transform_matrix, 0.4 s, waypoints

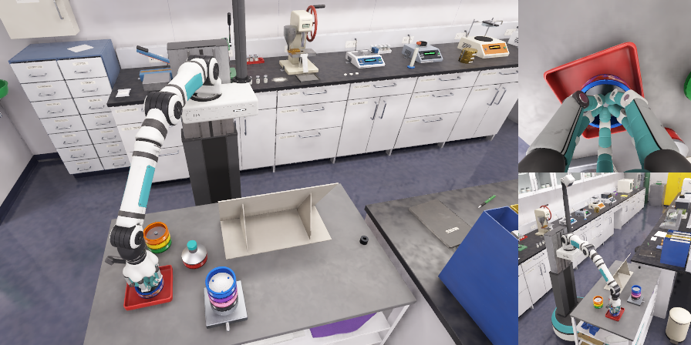R 692 -292 32, 0 0 -100, -29 96 0, 7, tips 0 -11 146, 13 -4 146, 8 11 146, -6 9 146, -9 -3 146. Base. Camera 1287 -45 943, -75 17 -64, 23 97 -1
matrix: -0.957 -0.292 0.002 0.692 -0.292 0.957 -0.001 -0.292 -0.001 -0.001 -1.000 0.032; gripper: 0.007; thumb: 0.000 -0.011 0.146; index: 0.013 -0.004 0.146; middle: 0.008 0.011 0.146; ring: -0.006 0.009 0.146; little: -0.009 -0.003 0.146
base: 0.000 0.000 0.000

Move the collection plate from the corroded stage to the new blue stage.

matrix: -0.957 -0.291 0.000 0.691 -0.291 0.957 0.001 -0.291 0.000 0.000 -1.000 0.050; gripper: 0.000; thumb: 0.000 0.002 0.138; index: -0.005 0.002 0.135; middle: -0.004 -0.005 0.135; ring: 0.004 -0.006 0.135; little: 0.008 0.003 0.134
